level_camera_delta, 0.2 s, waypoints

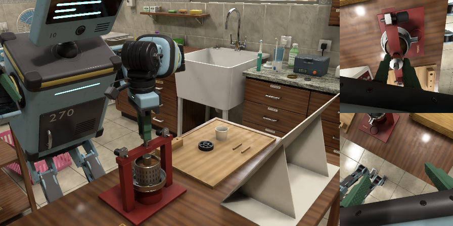R -409 254 671, 43 90 -2, -6 1 -100, 110. L -75 359 712, 0 100 -1, -41 1 91, 25. Base. Camera 577, -1 39 92, 100 2 0

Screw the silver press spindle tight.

R501499501500500500500 L501503502500602500475 B500500500
